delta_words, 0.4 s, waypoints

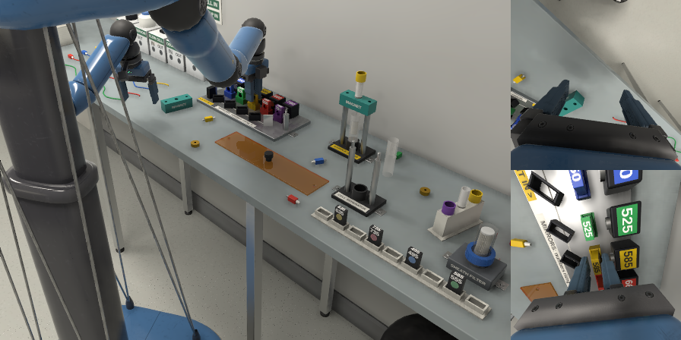R -3 767 1564, 0 100 0, 72 0 69, 24. L -362 738 1492, 7 99 13, -97 4 26, 94. Base. Camera 824, 0 56 83, 100 0 0

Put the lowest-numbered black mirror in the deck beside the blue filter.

R right 5 up 26 near 11 tipaway 0 open 8 L right 0 B500500500
